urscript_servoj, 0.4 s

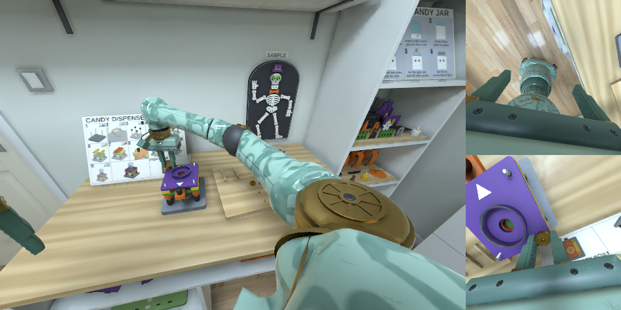R joints 93 43 -67 62 122 -129 -56, 613 -381 126, 0 0 -100, 88 48 0, 25. L joints 140 15 -100 98 161 -105 111, 412 18 285, 0 0 -100, 0 -100 0, 110. Torso joints 262. Base. Head -60 32. Camera 143 -77 479, 43 -73 -53, -86 -51 0
servoj([1.6215, 0.7500, -1.1674, 1.0897, 2.1344, -2.2443, -0.9699]) # right
rq_move(198) # right
servoj([2.4484, 0.2643, -1.7501, 1.7085, 2.8056, -1.8295, 1.9394]) # left
rq_move(0) # left
set_torso([0.262])
set_base([0.000, 0.000, 0.0000])
set_head([-1.0392, 0.5546])

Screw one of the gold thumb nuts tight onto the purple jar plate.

servoj([1.6920, 0.7667, -1.3109, 1.0815, 2.1723, -2.1535, -0.1565]) # right
rq_move(218) # right
servoj([2.4481, 0.2623, -1.7503, 1.7057, 2.8061, -1.8304, 1.9389]) # left
set_base([0.000, 0.000, -0.0002])
